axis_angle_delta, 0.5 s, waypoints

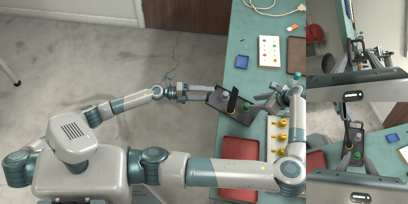R 415 -669 978, 37 46 -81, 78 -63 1, 49. L 501 -494 926, -5 -100 -4, 0 -4 100, 71. Camera -264 -326 2213, 49 7 -87, 0 -100 -8

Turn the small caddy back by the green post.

right position: 2.3 1.8 -5.3; rotation: -0.08 0.21 0.97 6.2
left position: 0.0 0.0 0.0; rotation: -0.78 0.63 -0.07 0.2; gripper: 6.1
